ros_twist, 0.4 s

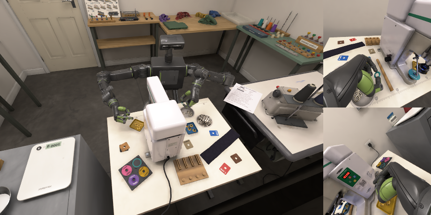R 584 -285 855, 34 92 -18, 94 -35 0, 0, tips 21 44 80, 17 48 125, 6 44 74, -10 40 66, -22 39 60. L 498 29 860, 8 -66 -74, -98 -18 6, 7, tips 17 -30 106, 18 -61 108, 6 -43 70, -10 -41 63, -21 -39 57. Base. Camera 1119 -191 1515, -67 10 -73, 10 99 4

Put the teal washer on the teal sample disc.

right_twist: {linear: {x: 0.000, y: -0.001, z: 0.000}, angular: {x: 0.00, y: 0.00, z: 0.00}}
right_gripper: {position: 0.000}
right_thumb: {thumb_x: 0.000, thumb_y: 0.000, thumb_z: 0.000}
right_index: {index_x: 0.000, index_y: 0.000, index_z: 0.000}
right_middle: {middle_x: 0.000, middle_y: 0.000, middle_z: 0.000}
right_ring: {ring_x: 0.000, ring_y: 0.000, ring_z: 0.000}
right_little: {little_x: 0.000, little_y: 0.000, little_z: 0.000}
left_twist: {linear: {x: -0.029, y: -0.208, z: -0.046}, angular: {x: -0.26, y: -0.20, z: 0.03}}
left_gripper: {position: 0.006}
left_thumb: {thumb_x: 0.000, thumb_y: 0.000, thumb_z: 0.000}
left_index: {index_x: 0.000, index_y: 0.000, index_z: 0.000}
left_middle: {middle_x: 0.000, middle_y: 0.000, middle_z: 0.000}
left_ring: {ring_x: 0.000, ring_y: 0.000, ring_z: 0.000}
left_little: {little_x: 0.000, little_y: 0.000, little_z: 0.000}
cmd_vel: {linear: {x: 0.000, y: 0.000}, angular: {z: 0.000}}
